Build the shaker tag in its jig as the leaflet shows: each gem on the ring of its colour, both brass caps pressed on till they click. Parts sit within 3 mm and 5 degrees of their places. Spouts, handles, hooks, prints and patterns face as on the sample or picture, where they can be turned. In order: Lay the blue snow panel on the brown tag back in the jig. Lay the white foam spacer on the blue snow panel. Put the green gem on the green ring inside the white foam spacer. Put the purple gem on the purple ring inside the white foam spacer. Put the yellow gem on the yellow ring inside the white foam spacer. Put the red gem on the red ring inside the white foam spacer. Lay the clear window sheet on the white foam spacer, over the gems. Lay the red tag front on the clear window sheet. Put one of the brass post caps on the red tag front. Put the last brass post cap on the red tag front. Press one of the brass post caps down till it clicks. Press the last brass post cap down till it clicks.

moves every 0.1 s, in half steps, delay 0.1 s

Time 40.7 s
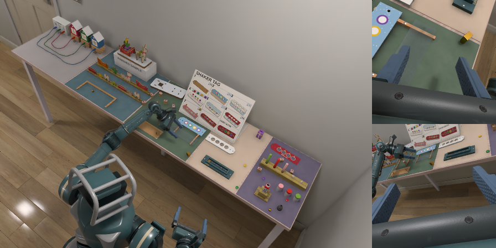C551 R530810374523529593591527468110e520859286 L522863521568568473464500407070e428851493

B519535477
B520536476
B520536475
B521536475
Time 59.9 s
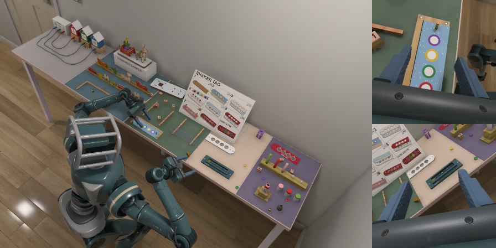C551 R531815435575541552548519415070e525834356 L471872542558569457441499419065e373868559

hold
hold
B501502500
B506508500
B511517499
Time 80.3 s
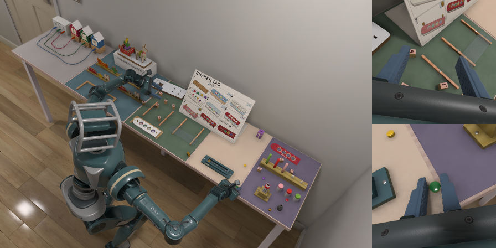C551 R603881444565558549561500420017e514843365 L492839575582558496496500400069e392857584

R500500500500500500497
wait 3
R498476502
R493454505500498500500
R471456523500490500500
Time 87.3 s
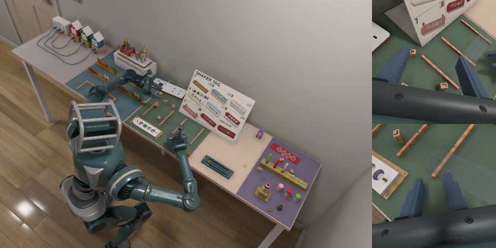C551 R517872522490557582599500512030e534855407 L492839575582558496496499400069e392857584

R602500452500532500500
R602500450500532500500
R604500451500534498500
R604500451500534498500
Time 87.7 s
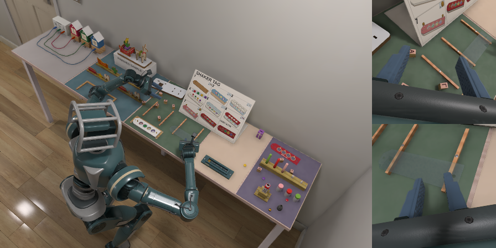C551 R539872511511557582599500487030e531852394 L492839575582558496496499400069e392857584

R602500450500532500500
R602500448500532500500
R602500448500532500500e490490477
R602498448502532500500e492490481
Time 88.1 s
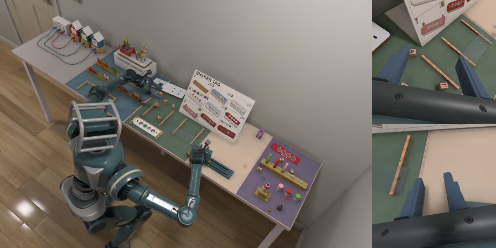C551 R562872500531556577593499463030e528851387 L492839575582558496496500400069e392857584

R600498448502532498500e495494489
R600502448500534498500e498496496
R600500446500534500500
R600498446500532500500
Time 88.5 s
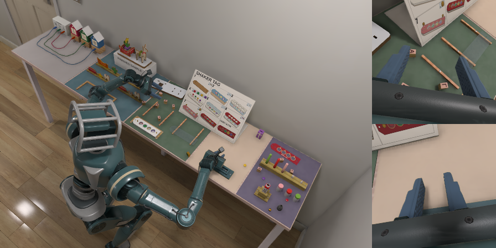C551 R584872488549555567581500441030e527849384 L492839575582558497496500400069e392857584

R600500446500532500500
R600502446500532500500
R598500446500532498500
R598498446500534498500
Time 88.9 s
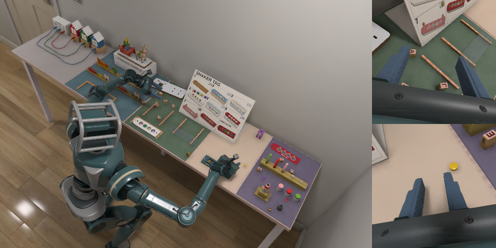C551 R606872476563555554565500424030e528850386 L492839575582558497496500400069e392857584

R598498446500534498500
R596500448500532498500
R596500448500532498500e517494546
R585504455500528500500
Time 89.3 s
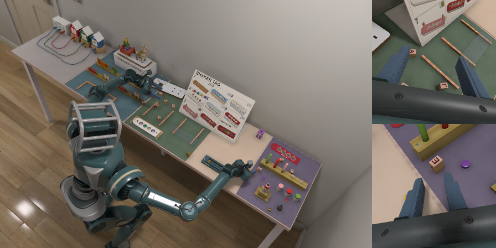C551 R628872464575555537544500410030e531851393 L492839575582558497496500400069e392857584

R570514465498522500500
R548522479498514498500
R527524493500506498500
R512520501
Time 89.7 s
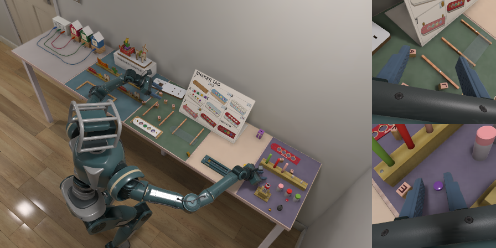C551 R641875457580555525531499405030e534850403 L492839575582558497496500400069e392857584

hold
hold
hold
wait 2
R504510500500500500497
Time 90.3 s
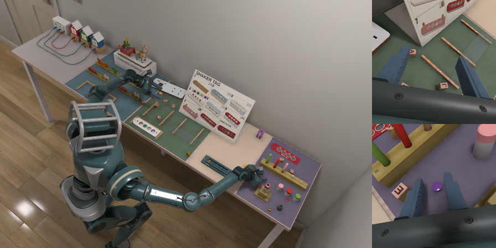C551 R642877458580554525530499405030e534851405 L492839575582558496496500400069e392857584

R508518501500502500496
R508520501
R506516503
R504510500
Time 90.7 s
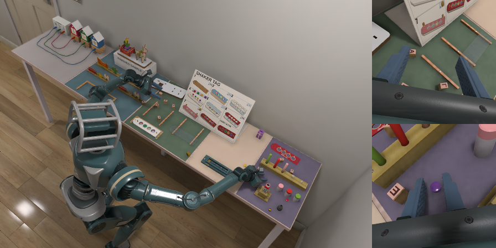C551 R643880458580554525530499404026e535852407 L492839575582558496496499400069e392857584

hold
hold
R500500502500498500497
R500500502500500500496
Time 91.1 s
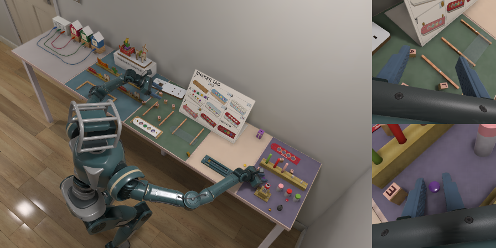C551 R644881458580554525530499404026e535853408 L492839575582558496496500400069e392857584

R500500500500500500497
hold
R500498500500500500497
hold
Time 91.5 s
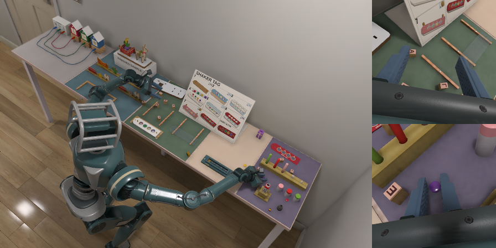C551 R644881458580554525530499405020e535853408 L492839575582558496496500400069e392857584

R500500500500500500497
hold
hold
hold
R498476500
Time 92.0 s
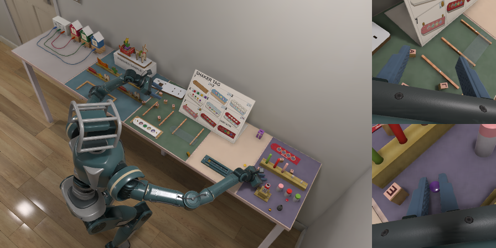C551 R644881458580554525530499405016e535853408 L492839575582558496496500400069e392857584

R494454503500498500500
R470450515500488500500
R443462530500478500500
R417472542500472500500
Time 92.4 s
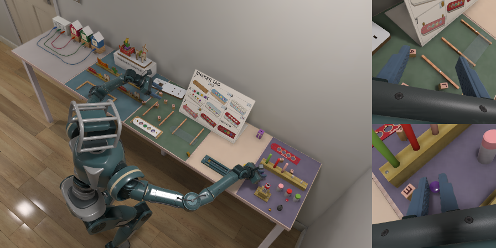C551 R639872460579554530536499407016e534850405 L492839575582558496496499400069e392857584

R404478548500466500500
R398480552500462500500
R398482552500462502500
R396482551502462502500
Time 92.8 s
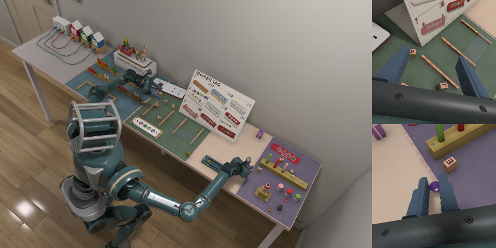C551 R618867471569554548558499419016e531850392 L492839575582558496496499400069e392857584

R396484551502462500500
R394488551500462500500e489492475
R394490553500462502500e490490479
R392492553500462502500
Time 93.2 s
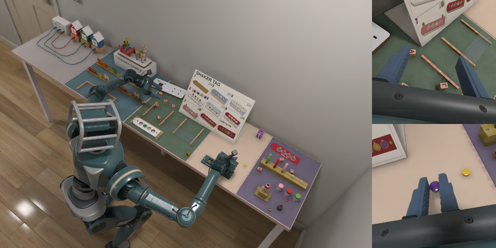C551 R596864482553554565578499438016e528848385 L492839575582558496496499400069e392857584

R392496551500462500500
R392498549500462500500
R394500549500462500500
R394500549500462500500
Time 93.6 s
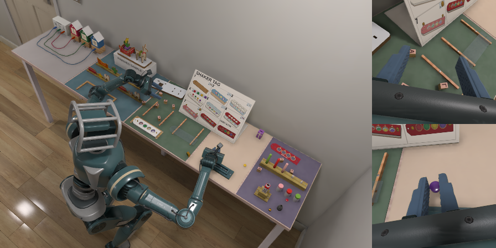C551 R572863493532555577593499462016e527848383 L492839575582558496496500400069e392857584

R392500549502462502500
R392500547502462502500
R393502545500462500500e511504525
R393502545500462500500e513504530
